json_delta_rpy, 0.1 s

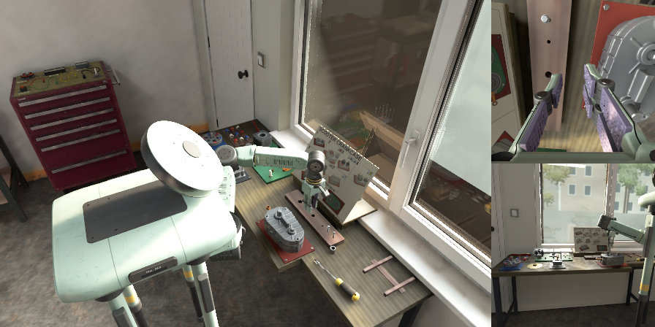R 678 115 146, 0 1 -100, -99 -12 0, 28. Base. Camera -6 -764 1209, 32 73 -60, 90 -43 -4

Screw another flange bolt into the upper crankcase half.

{"arm": {"position": {"x": 7.9, "y": -10.0, "z": 0.1}, "rotation": {"roll": -0.1, "pitch": 0.1, "yaw": 12.3}}}
